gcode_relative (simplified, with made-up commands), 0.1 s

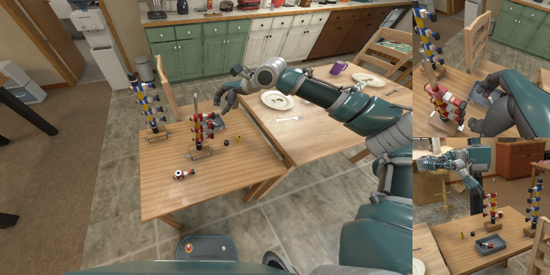R 580 -58 295, -16 39 -91, 93 36 -2, 47, tips 15 16 125, 23 78 125, 6 78 125, -10 40 65, -21 38 58. Base. Head 0 51. Camera 129 -3 660, 62 1 -78, 1 -100 0

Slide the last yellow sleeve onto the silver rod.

G91 G1 X5.4 Y-14.8 Z-17.4 A0.2 B0.1 C-0.3 S47.0
